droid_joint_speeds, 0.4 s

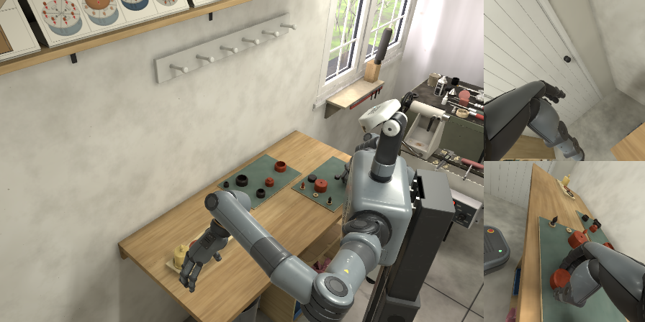R joints -48 17 59 108 86 -89 -81, 66 -569 910, 0 0 -100, 90 43 0, 34, tips 16 21 123, 26 72 125, 6 71 124, -13 40 60. L joints 76 96 -59 113 -108 97 -92, 507 339 1230, 0 -1 -100, -56 -83 1, 96, tips 17 13 122, 29 -106 123, 6 -107 125, -18 -107 121. Torso joints 774. Camera 236 1042 2169, 18 -78 -60, -97 -24 2

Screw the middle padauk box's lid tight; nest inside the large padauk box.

[0.02, 0.24, 0.07, 0.15, 0.16, -0.18, 0.19, 0.80, 0.000, 0.000, 0.000, 0.000, 0.000, 0.000, 0.000, 0.000, 0.000, 0.000, 0.001, -0.003, 0.00, -0.02, 0.00, -0.01, -0.01, 0.01, 0.00, 0.00, 0.000, 0.000, 0.000, 0.000, 0.000, 0.000, 0.000, 0.000, 0.000, 0.000, 0.000, 0.000, 0.000]
